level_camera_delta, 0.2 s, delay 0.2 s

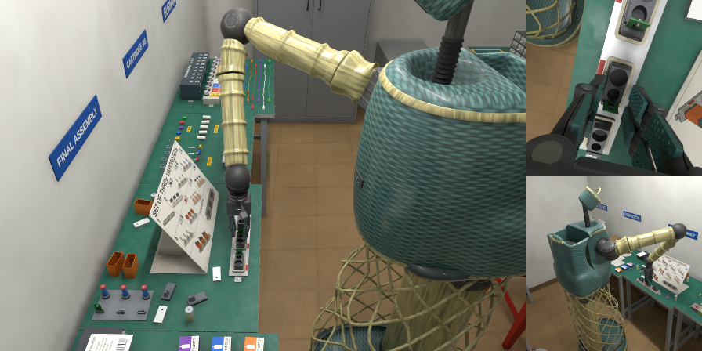R -79 1034 1060, 1 100 0, -100 1 1, 32. Base. Camera 1104, 0 60 80, 100 0 0

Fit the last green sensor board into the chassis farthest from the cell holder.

R464456452500500500506 B500500500
